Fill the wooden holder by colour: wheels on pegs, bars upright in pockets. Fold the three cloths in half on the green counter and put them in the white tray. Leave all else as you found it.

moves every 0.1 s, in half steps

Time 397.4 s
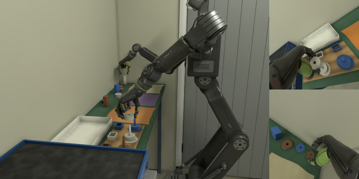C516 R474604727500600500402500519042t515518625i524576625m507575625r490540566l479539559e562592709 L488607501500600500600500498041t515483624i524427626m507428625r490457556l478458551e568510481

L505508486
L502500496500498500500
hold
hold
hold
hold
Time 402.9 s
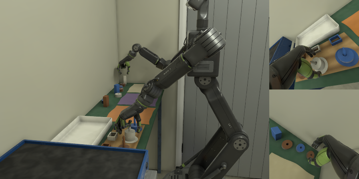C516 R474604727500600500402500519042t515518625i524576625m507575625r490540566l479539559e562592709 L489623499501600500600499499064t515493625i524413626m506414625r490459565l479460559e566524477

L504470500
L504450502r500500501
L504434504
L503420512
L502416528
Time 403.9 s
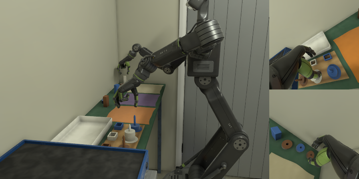C516 R474604727500600500402500519042t515518625i524576625m507575625r490540566l479539559e562592709 L485600523500600500600500497064t515493625i524413626m506414625r490459566l478460560e565517479

L490496598500508502500
L493498592500508502500
L491498584500508500500e455680516
L491498586500508500500
L488498597500510500500
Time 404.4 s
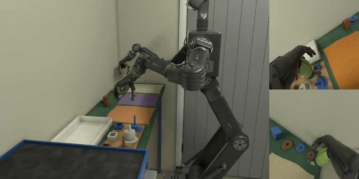C516 R474604727500600500402500519042t515518625i524576625m507575625r490540566l479539559e562592709 L482600548500600500599500489064t515493625i524413626m506414625r490459566l478460560e553558481

L490500604500510500500
L490500604500510500500
L490500602500510500500
L490500602500510500500
L490500602502508500500
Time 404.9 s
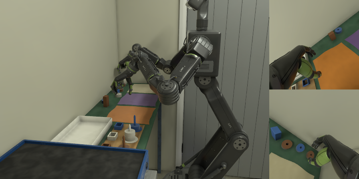C516 R474604727500600500402500519042t515518625i524576625m507575625r490540566l479539559e563592709 L478600576500600500598500479064t515493625i524413626m506414625r490459566l478460560e533579503

L488500601502508500500
L488500601500510500500
L488500601500510502500
L488500601502510502500
L488500599502510500500
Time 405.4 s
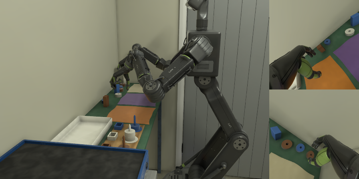C516 R474604727500600500402500519042t515518625i524576625m507575625r490540566l479539559e563592709 L474601604500600500596500471064t515493625i524413626m506414625r490459566l478460560e519585527

L490500600502510500500
L490500600502510500500
L488502599500510500500
L488502601500510500500
L488504601502510502500e485482583
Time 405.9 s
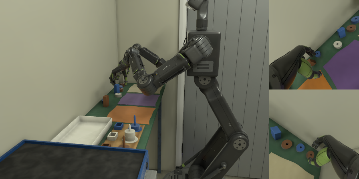C516 R474604727500600500402500519042t515518625i524576625m507575625r490540566l479539559e563592709 L471602632501600499592499462064t515493625i524413626m506414625r490459566l478460560e512583551

L488504599502510502500e490478581
L488506599502508500500e495476584
L490508600502506500500e501474588
L490516598e498462580
L493532590502502500500e494452570
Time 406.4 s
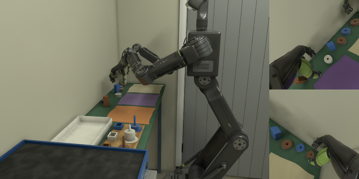C516 R474604727500600500402500519042t515518625i524576625m507575625r490540566l479539559e563592709 L467606659500600499590500456064t515493625i524413626m506414625r490459566l478460560e511576573

L492548570e498458552
L495560542e499472534
L499560518e501486516
L500548502e500494506
L500530498e500494504
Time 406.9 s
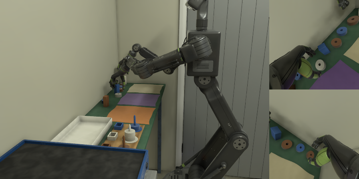C516 R474604727500600500402500519042t515518625i524576625m507575625r490540566l479539559e563592709 L465620667500600500590500456064t515493625i524413626m506414625r490459566l478460560e510569581

L502514496
hold
hold
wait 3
L500498494
hold
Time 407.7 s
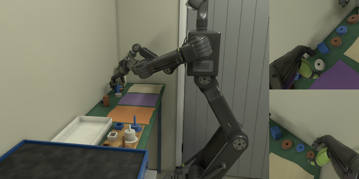C516 R474604727500600500402500519042t515518625i524576625m507575625r490540566l479539559e563592709 L465621667500600500590500456064t515493625i524413626m506414625r490459566l478460560e510569581

hold
L502498496
L500510496e498494504
L498524494e498494504
L498530494e502500506
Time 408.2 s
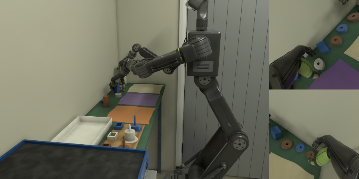C516 R474604727500600500402500519042t515518625i524576625m507575625r490540566l479539559e563592709 L465624666500600500590500456064t515493625i524413626m506414625r490459566l478460560e510568581

L498530496
L500532498
L502530498
L502518498
hold
